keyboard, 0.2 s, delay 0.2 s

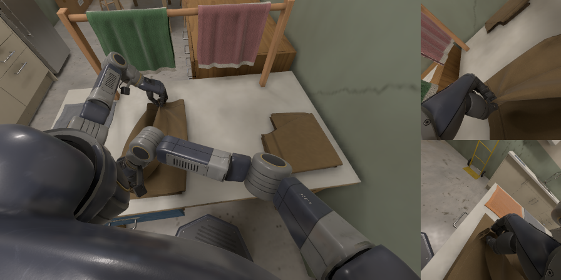R -261 560 175, 1 100 0, -99 1 -16, 0, tips 19 51 121, 20 68 125, 3 59 124, -13 60 122, -27 62 109. L -234 574 559, 0 100 1, -98 0 -20, 0, tips 15 -34 125, 21 -49 125, 6 -50 126, -12 -47 122, -27 -49 109. Base. Head 22 58. Camera 1437, 0 85 53, 100 0 0

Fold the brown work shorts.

R> a5 f6 thumb 0 -1 2 L> a3 f3 x1
